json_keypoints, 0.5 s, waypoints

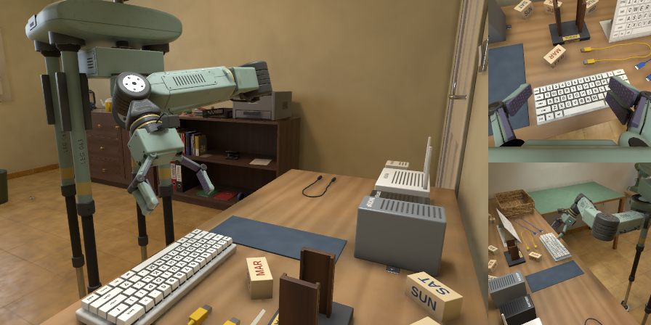R 683 -113 858, 65 7 -76, 12 -99 1, 120. Base. Camera 1181 -395 1061, -74 63 -23, 65 76 0
{"arm": {"points": [605.0, -122.4, 949.0, 674.3, -44.1, 857.7, 691.5, -182.7, 858.7]}, "base": [0.0, 0.0, 0.000]}

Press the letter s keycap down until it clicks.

{"arm": {"points": [593.1, -132.7, 945.7, 679.5, -56.2, 868.4, 690.2, -195.5, 868.8]}}
